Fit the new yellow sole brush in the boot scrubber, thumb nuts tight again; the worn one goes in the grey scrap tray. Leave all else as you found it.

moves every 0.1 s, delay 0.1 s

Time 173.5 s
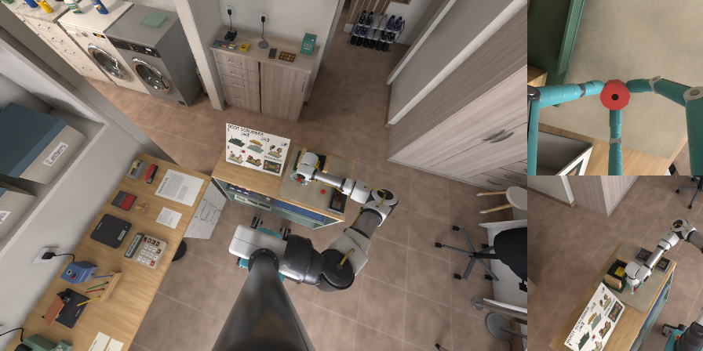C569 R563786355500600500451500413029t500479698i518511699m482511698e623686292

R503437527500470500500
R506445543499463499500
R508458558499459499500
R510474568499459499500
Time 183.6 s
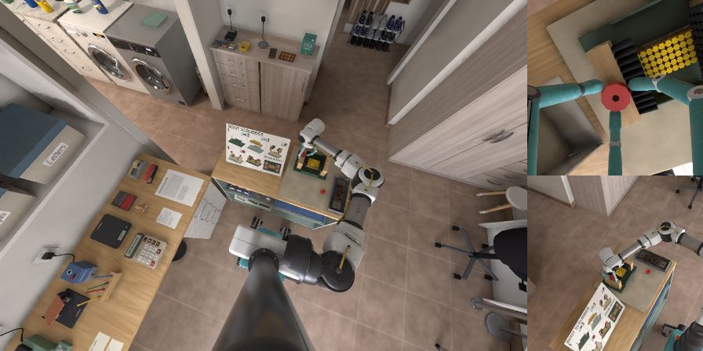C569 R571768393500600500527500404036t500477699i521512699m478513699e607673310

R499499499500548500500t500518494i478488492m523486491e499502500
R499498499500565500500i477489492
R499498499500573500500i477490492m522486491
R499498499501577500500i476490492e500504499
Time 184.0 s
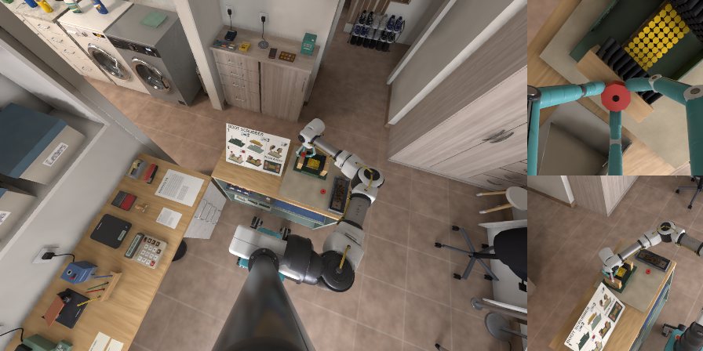C569 R571769392500600500481500402030t500480698i519509698m481512699e607674310

R498498499501578500500i476491492
R498498499501579500500
R498498499501579500500e499505500
R498498500501579500500
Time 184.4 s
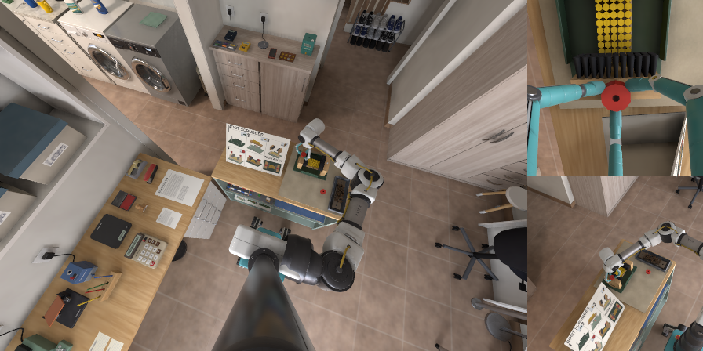C569 R571769392501600500415501447030t500480698i519509698m481512699e607675310

R498498500501579501500t500519494i473490490m525483489
R498498500501579501500i472490490
R498498500501580501500e499506500
R498498501501580500500
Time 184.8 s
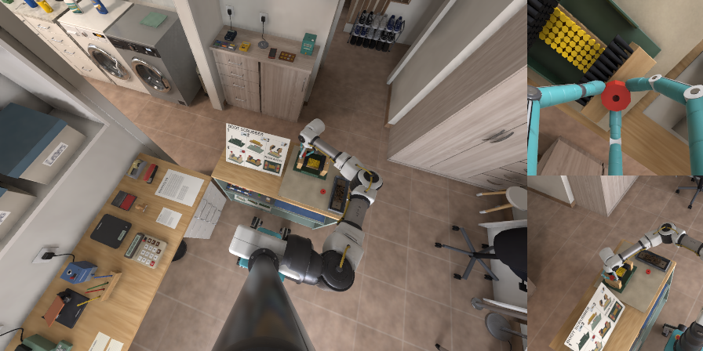C569 R571768392500600500403500526030t500480698i519509698m481511699e607677309

R498498501500580500500
R498498501501579500500
R499498501501579500500i472491490e498507500
R499498501501579500500
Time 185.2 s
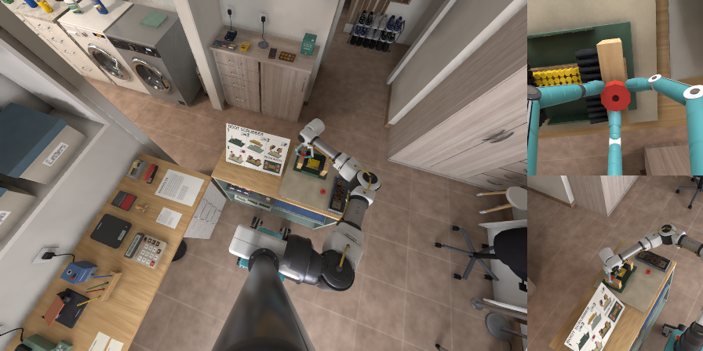C569 R570769392500600500454500589030t500480698i519509698m481511699e606679309

R500498501501579500500
R500498501501579500500
R500498501501579500500e499509497
R500498500501580500500
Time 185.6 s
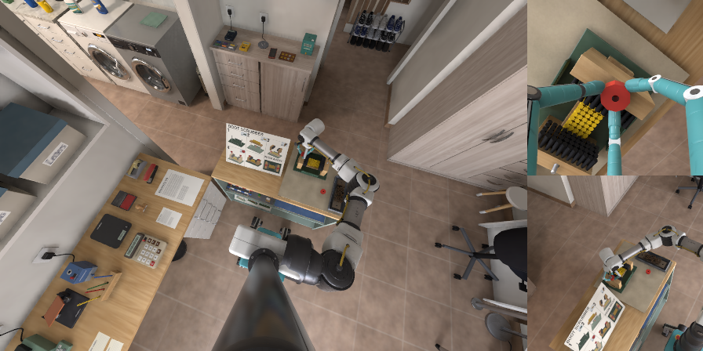C569 R570769392500600500534500594030t500480698i519509698m480510699e606682309

R500498500501580500500
R501498500501580500500e498509499
R501498500500579500500
R501498499500579500500
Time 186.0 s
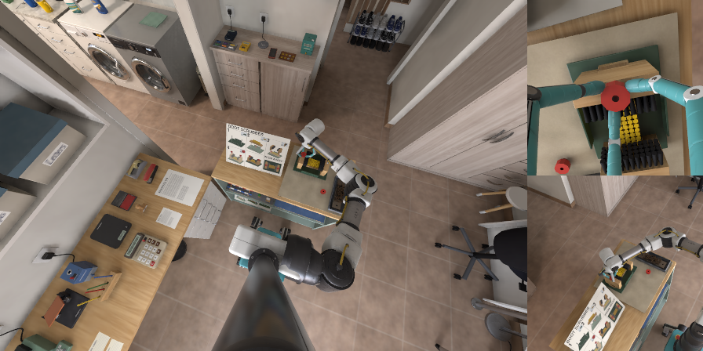C569 R570769392500600500592500538030t500480698i518510698m480510699e606685308

R500498499500575500500e497510498
R500498499501557500500i472492490
hold
R500498498
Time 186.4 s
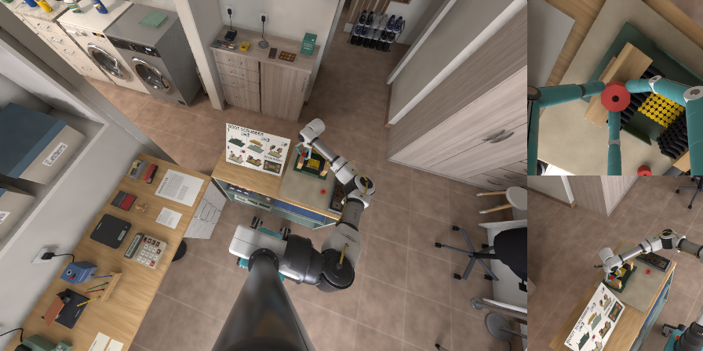C569 R571768392500600500595500468030t500480698i518510698m480510699e605688307

hold
Rt500518494i473490490m528485489
hold
Rt500514496i479493493m521489492
Rt500505499i493498498m507496498
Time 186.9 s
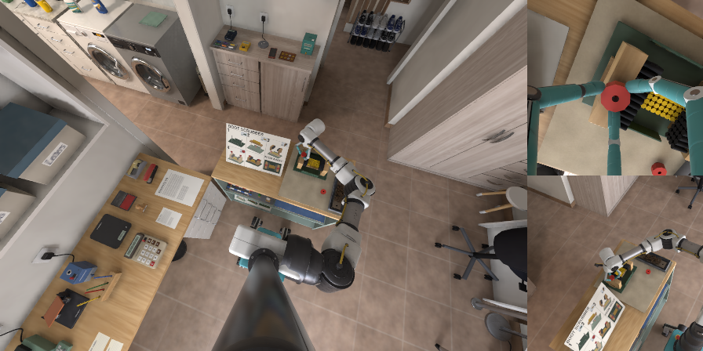C569 R571768392500600501592500460030t500480698i518510698m480510699e606688306

R500498498499499500500t500499500i500501500m499500500
R500498498499498500500t500499500i501501500m499500500
R499499499499494499500t500499500i501501500m499501500
R499499499500475499500t500499500i501502500m498501500
R499499499500453499500t500499499i502502500m498502500
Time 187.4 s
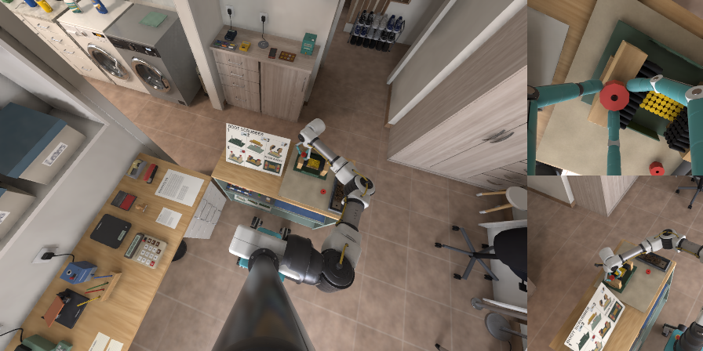C569 R571768392500600500593500463035t500476699i520511698m478511699e605688307

R499499499500435500500t500499499e502489503
R499499499500426500500
R498499499500423500500
R498498499499421499500
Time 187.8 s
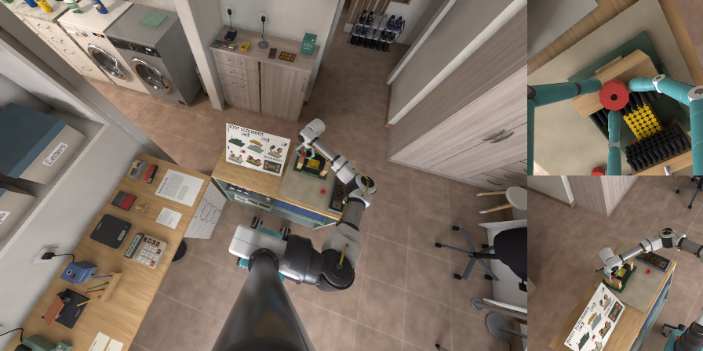C569 R571768392500600500597500525039t500475698i522513699m476513699e606686307

R498498499499421499500e500488504
R498498499499420499500t500499501i501501500
R499499499499421500500t500498501m500501500
R499499499499420500500t500498501i502501501
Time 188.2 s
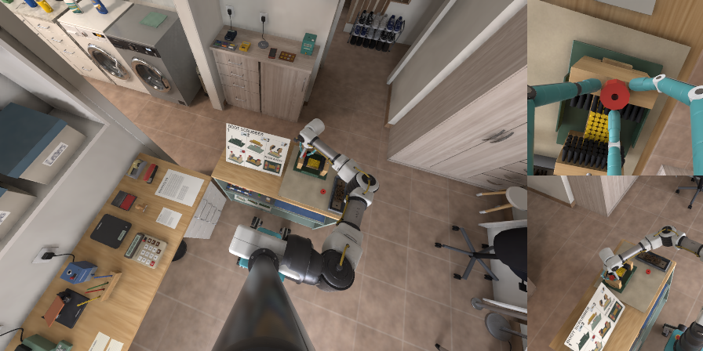C569 R571768392501600500547499588040t500474698i523513699m476513699e606683308

R499499499499421500500t500498501e501491501
R499498500500420500500
R499498500500421500500
R498499499500420500500e501491502
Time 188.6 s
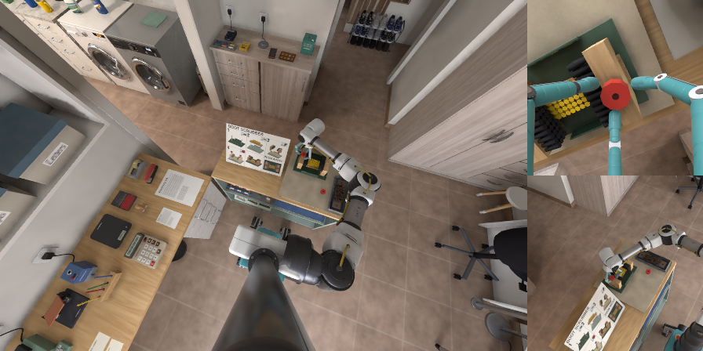C569 R571768392500600500466500594043t500472700i524514700m476514699e607680309

R499499499500421499500
R499499499500420499500
R499498499499421499500
R498499499499420499500e498493503
